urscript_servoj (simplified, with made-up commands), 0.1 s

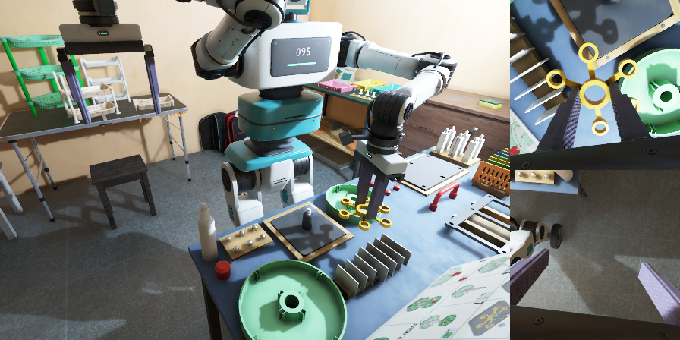R joints 113 -5 67 122 57 98 57, 183 -487 341, 0 0 -100, 0 -100 0, 128. L joints 84 12 -94 85 -96 85 -33, 460 7 98, 1 1 -100, -96 30 -1, 41. Torso joints 394. Base. Camera 802 -481 517, -77 39 -50, 45 89 0
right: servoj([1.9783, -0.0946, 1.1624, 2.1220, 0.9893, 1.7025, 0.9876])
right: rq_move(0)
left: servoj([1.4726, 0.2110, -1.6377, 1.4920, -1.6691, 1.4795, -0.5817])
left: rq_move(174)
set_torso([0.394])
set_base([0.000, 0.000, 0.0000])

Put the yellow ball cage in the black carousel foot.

left: servoj([1.4676, 0.1153, -1.6280, 1.5090, -1.6730, 1.4932, -0.3219])
left: rq_move(192)
set_base([0.000, 0.000, 0.0001])
